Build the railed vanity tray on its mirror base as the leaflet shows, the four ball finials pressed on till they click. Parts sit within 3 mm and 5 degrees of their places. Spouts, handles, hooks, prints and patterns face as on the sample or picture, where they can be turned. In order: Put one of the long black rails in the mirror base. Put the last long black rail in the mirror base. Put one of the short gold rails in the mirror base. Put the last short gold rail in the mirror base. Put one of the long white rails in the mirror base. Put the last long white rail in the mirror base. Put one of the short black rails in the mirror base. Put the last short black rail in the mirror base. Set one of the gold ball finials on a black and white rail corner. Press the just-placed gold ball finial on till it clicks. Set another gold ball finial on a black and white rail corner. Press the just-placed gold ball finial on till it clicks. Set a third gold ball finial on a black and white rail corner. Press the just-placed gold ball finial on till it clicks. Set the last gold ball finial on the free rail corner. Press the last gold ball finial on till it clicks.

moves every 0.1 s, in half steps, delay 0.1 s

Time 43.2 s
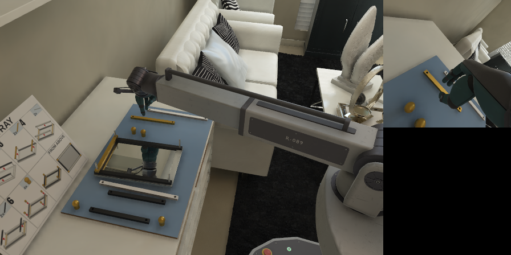C539 R456692514502600498506502600024t515528622i523567623m506567623r491532579l482532570e477645484

R519542542499516498500
R508530523499506498500
hold
hold
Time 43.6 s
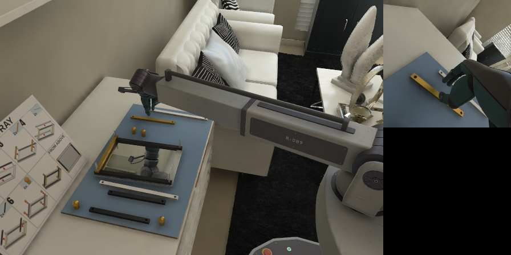C539 R459697520503600498514502599024t515528622i523567623m506567623r491532579l482532570e477650488

hold
R507520492
R517536483
R513542485
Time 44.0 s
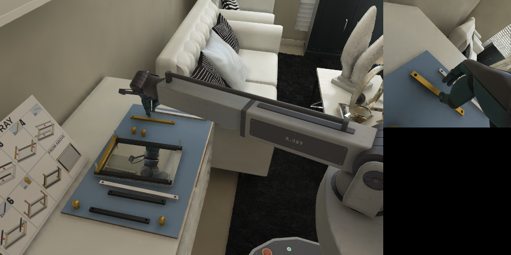C539 R460701518503600498514502599024t515528622i523567623m506567623r491532579l482532570e479653486

R506536493
R499526498500500500500
R498512501
hold
